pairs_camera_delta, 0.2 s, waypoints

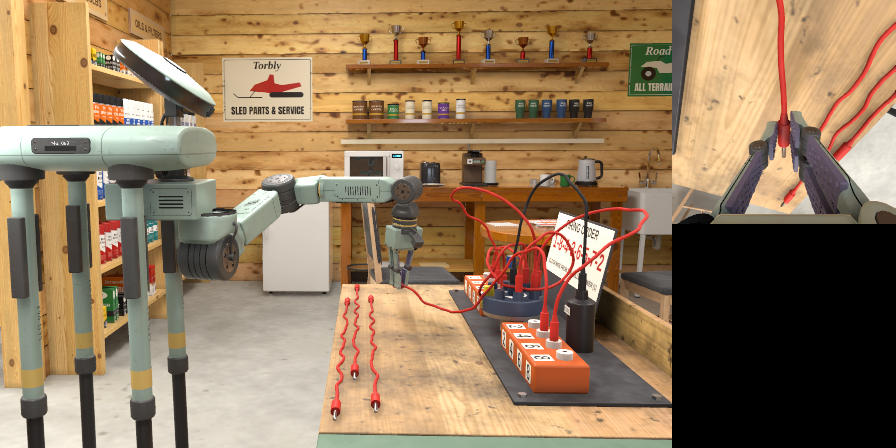R 172 150 1717, -5 97 24, -92 5 -39, 15. Base. Camera 432, 0 -99 -12

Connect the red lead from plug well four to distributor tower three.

position x=+6 y=-23 z=-7 rotation rx=-11.0 ry=+13.3 rz=-1.6 grip=-15 | base forward=+0 left=+0 turn_left=+0.0
